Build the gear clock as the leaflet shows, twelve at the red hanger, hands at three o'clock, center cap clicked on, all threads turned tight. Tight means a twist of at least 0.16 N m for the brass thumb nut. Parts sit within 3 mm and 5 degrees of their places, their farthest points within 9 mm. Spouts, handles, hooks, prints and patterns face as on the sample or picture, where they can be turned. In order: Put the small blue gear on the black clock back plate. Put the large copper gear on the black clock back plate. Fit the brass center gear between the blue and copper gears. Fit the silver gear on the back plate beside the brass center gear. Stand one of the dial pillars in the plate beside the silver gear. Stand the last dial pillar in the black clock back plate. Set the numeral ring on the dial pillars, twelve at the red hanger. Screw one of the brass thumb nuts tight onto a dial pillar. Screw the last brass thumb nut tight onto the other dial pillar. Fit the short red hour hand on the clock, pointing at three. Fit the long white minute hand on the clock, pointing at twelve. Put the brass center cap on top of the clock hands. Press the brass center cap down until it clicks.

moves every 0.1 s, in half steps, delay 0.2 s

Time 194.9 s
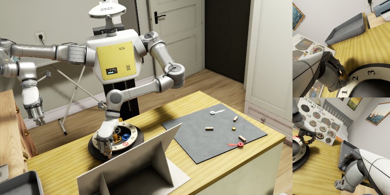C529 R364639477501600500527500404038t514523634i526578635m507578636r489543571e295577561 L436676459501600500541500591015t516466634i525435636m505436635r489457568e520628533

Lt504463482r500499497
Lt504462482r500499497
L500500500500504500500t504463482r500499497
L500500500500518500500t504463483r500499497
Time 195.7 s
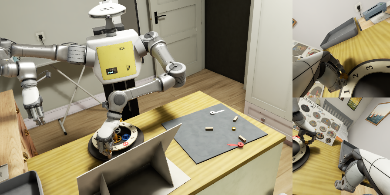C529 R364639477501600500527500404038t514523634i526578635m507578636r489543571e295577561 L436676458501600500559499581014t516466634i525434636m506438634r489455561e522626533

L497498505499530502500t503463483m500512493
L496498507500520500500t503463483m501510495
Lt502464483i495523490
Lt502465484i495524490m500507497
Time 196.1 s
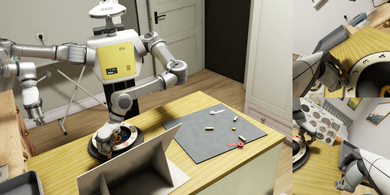C529 R364639477501600500527500404038t514523634i526578635m507578636r489543571e295577561 L436676458501600500574500567011t516465633i527433636m506442633r489453560e522624533

Lt502466484i495527488m500501500
Lt501474489i498521492m500500501
Lt500491497i500508498m501500500
Lt500501500i501500500
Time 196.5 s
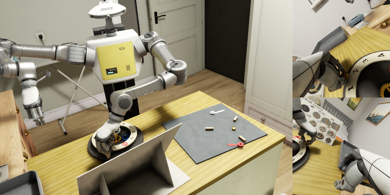C529 R364639477501600500527500404038t514523634i526578635m507578636r489543571e295577561 L436676459500600499575500566009t516464633i523431636m506446631r489453560e522624533

Li500499500m500499500
Lt500501500m500498500
Li500500499
Lt500502499i499498499m500495500
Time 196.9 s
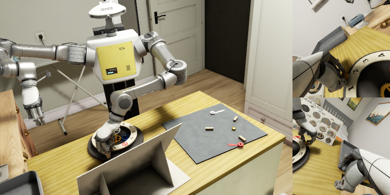C529 R364639477501600500527500404038t514523634i526578635m507578636r489543571e295577561 L436676459501600500575500566013t516466634i525429637m506445631r489453560e522623533

Lt499506500i499495499m500487502r500502503
Lt499509500i500492499m501478504r500503507
Lt499506501i501496500m501476505r500503507
Li501500500m501483504r500502507
Lm500498501r500501505
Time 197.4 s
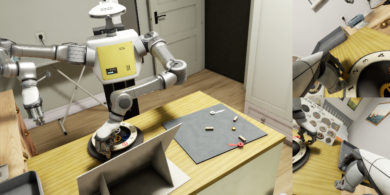C529 R364639477501600500527500404038t514523634i526578635m507578636r489543571e295577561 L436675459501600500575500566030t515472633i525423635m506430633r489456565e522623533

Lm500504500
Lm500505500
hold
hold
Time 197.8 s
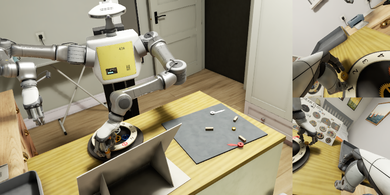C529 R364639477501600500527500404038t514523634i526578635m507578636r489543571e295577561 L436676459501600500575500566034t515474634i526424635m507423635r489457571e522623533

L502476501
L502450501502500501500t500494499i500503499m500503499r500500499
L501426503t500499500i500501500m500501500r500500501
L504420504t500495499i500503500m500503499r500499500
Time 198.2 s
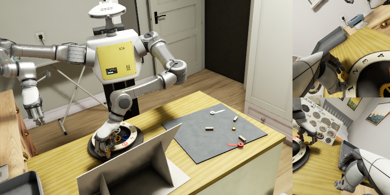C529 R364639477501600500527500404038t514523634i526578635m507578636r489543571e295577561 L436672458501600500575500566033t515474634i526424635m507424635r489457571e522621532

L517424506500498500500t500503501i500499501m500499501r500500501
L535438511e526458506
L565460517500494500500i500499500e553470520
L592476521500488500500t500501500e573476529
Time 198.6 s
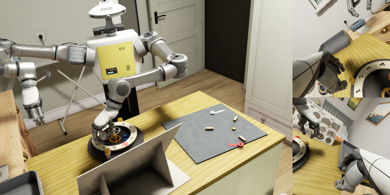C529 R364639477501600500527500404038t514523634i526578635m507578636r489543571e295577561 L438657459500600500575499567029t515471634i526426636m507426635r489457571e526612533

L606490524500482500500
L611498524502480501500
L611500519502478501500
L611504519500478500500
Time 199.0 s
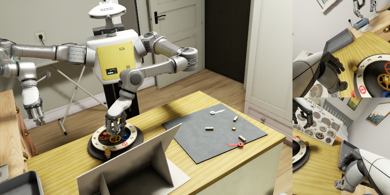C529 R364639477501600500527500404038t514523634i526578635m507578636r489543571e295577561 L457652463500600500568500573032t515473634i526426635m507425636r489457572e543610541

L612502518501478498500
L613500516501478498500
L612502513502478501500e556484550
L612502513500478500500e551488550
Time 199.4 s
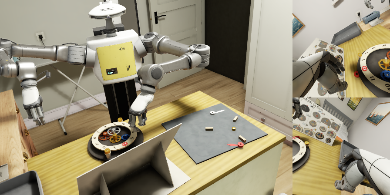C529 R364639477501600500527500404038t514523634i526578635m507578636r489543571e295577561 L481652466500600500555500584032t515473634i526426635m507425636r489457572e558610552

L611502511500478500500e547488550
L612502509501478498500e539490546
L614502505501478498500e536490545
L612500504500478500500
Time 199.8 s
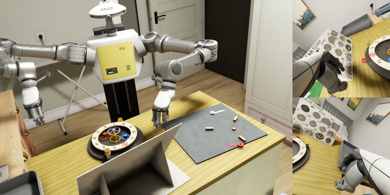C529 R364639477501600500527500404038t514523634i526578635m507578636r489543571e295577561 L504652469500600500541500591032t515473634i526426635m507425636r489457572e569608564

L613500502500478500500
L611500502500478500500
L610502499501478498500
L611502497501478498500
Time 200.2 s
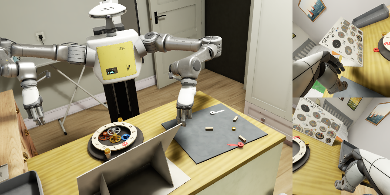C529 R364639477501600500527500404038t514523634i526578635m507578636r489543571e295577561 L528652469500600500525500597032t515473634i526426635m507425636r489457572e576608574

L610500494498478499500e512488521
L610502494498478499500
L611508493501478498500
L610514490501478498500
